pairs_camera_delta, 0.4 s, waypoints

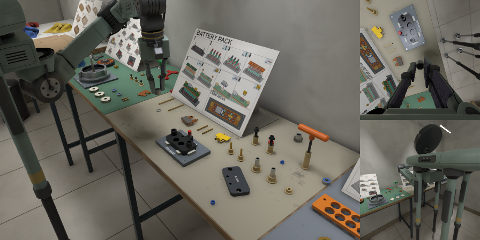R -71 -109 918, 4 85 53, -97 17 -19, 18. Base. Camera 572, -5 -85 -52

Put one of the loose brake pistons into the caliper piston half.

position x=+55 y=+67 z=-47 rotation rx=-0.3 ry=+3.1 rz=+1.4 grip=-8 | base forward=+0 left=+0 turn_left=+0.0
